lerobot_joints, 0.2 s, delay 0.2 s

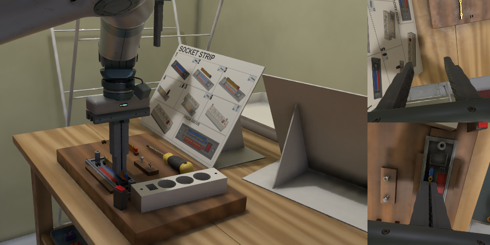R joints 117 29 -125 115 -77 62 -22, 539 -141 64, 1 0 -100, -99 -14 0, 2. L joints 113 21 -97 63 108 -101 -41, 720 163 293, 0 0 -100, -99 -12 0, 56. Torso joints 605. Base. Camera 276 -952 463, 44 84 -32, 89 -45 5
{"right_j1.pos": 116.8, "right_j2.pos": 28.7, "right_j3.pos": -125.3, "right_j4.pos": 115.0, "right_j5.pos": -76.6, "right_j6.pos": 61.7, "right_j7.pos": -22.2, "right_grip.pos": 1, "left_j1.pos": 113.2, "left_j2.pos": 20.8, "left_j3.pos": -96.6, "left_j4.pos": 62.7, "left_j5.pos": 108.2, "left_j6.pos": -101.1, "left_j7.pos": -40.9, "left_grip.pos": 44, "t1.pos": 604.7, "forward.pos": 0.0, "left.pos": 0.0, "turn_left.pos": 0.0}

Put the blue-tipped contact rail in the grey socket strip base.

{"right_j1.pos": 116.5, "right_j2.pos": 28.7, "right_j3.pos": -125.5, "right_j4.pos": 115.0, "right_j5.pos": -76.9, "right_j6.pos": 61.5, "right_j7.pos": -22.0, "right_grip.pos": 0, "left_j1.pos": 113.1, "left_j2.pos": 20.8, "left_j3.pos": -96.6, "left_j4.pos": 62.7, "left_j5.pos": 108.2, "left_j6.pos": -101.1, "left_j7.pos": -40.9, "left_grip.pos": 44, "t1.pos": 604.7, "forward.pos": 0.0, "left.pos": 0.0, "turn_left.pos": 0.0}
